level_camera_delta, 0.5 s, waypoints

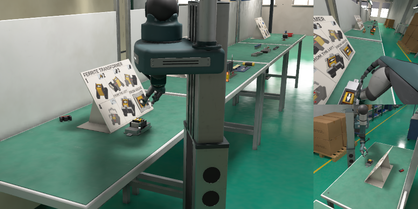R -37 477 1692, -49 83 25, 60 12 79, 35, tips 15 13 124, 15 80 126, 6 45 63. Base. Camera 608, 0 28 96, 100 0 0

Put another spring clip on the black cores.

R434528500525480504485t501519497i502481497m500500500 B500500500
